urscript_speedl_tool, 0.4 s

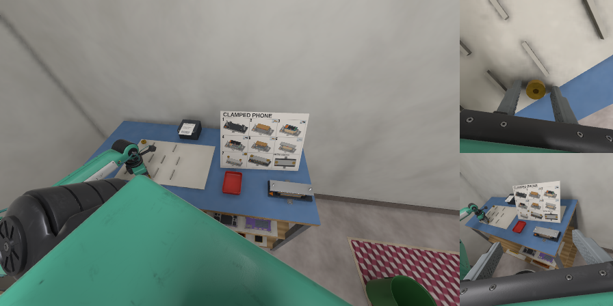R 514 187 5, -46 45 77, 89 18 42, 110. L -422 674 408, 0 100 0, 59 0 -81, 46. Base. Head 30 50. Camera 1560, 0 77 64, 100 0 0

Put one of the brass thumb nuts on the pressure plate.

speedl(in_tool([0.000, 0.000, -0.001, 0.00, 0.00, 0.00]), a=5) # right
rq_move(0) # right
speedl(in_tool([-0.001, 0.000, 0.008, 0.00, 0.00, 0.00]), a=5) # left
rq_move(148) # left
set_base([0.000, 0.000, 0.000])
set_head([0.00, 0.00])
